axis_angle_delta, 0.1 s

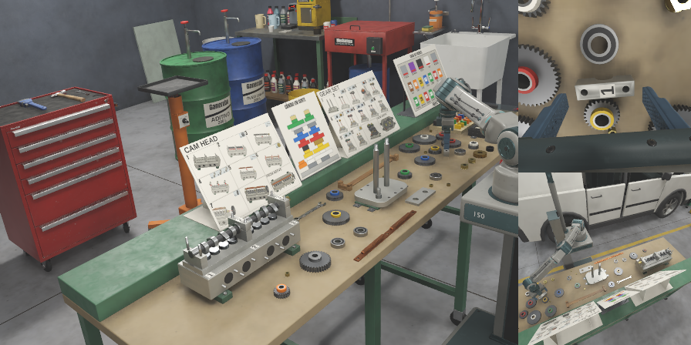R -444 -472 50, 1 0 -100, 89 46 1, 88. Base. Camera 1607 491 906, -63 -66 -40, -69 72 -9

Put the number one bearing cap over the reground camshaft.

position: 0.0 0.1 -2.1
base: 0.0 0.0 0.0
